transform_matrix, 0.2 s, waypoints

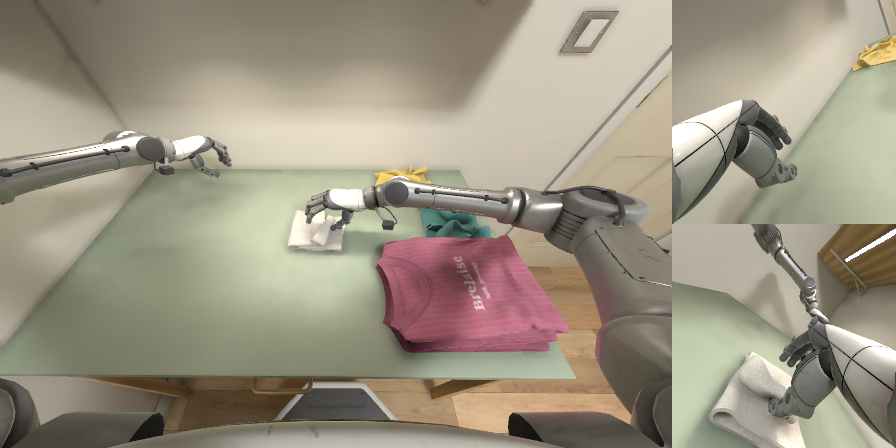R 581 39 817, 4 50 -86, 8 86 50, 61, tips 12 12 134, 25 90 136, 6 90 135, -12 90 131. L 758 367 882, 30 -22 -93, -76 53 -37, 32, tips 15 -27 134, 25 -74 136, 6 -75 135, -11 -75 132. Base. Head 0 49. Camera 134 1 1327, 66 0 -76, 0 -100 0
right matrix: -0.996 0.076 0.043 0.581 0.087 0.861 0.501 0.039 0.001 0.503 -0.864 0.817; gripper: 0.061; thumb: 0.012 0.012 0.134; index: 0.025 0.090 0.136; middle: 0.006 0.090 0.135; ring: -0.012 0.090 0.131
left matrix: -0.576 -0.760 0.302 0.758 -0.818 0.534 -0.215 0.367 0.002 -0.371 -0.929 0.882; gripper: 0.032; thumb: 0.015 -0.027 0.134; index: 0.025 -0.074 0.136; middle: 0.006 -0.075 0.135; ring: -0.011 -0.075 0.132
base: 0.000 0.000 0.000
head: 0.000 0.851

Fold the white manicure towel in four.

right matrix: -0.996 0.076 0.042 0.581 0.087 0.861 0.501 0.040 0.002 0.503 -0.864 0.817; gripper: 0.062; thumb: 0.012 0.011 0.134; ring: -0.011 0.090 0.131
left matrix: -0.585 -0.754 0.300 0.757 -0.811 0.545 -0.213 0.367 -0.003 -0.367 -0.930 0.882
head: -0.003 0.851
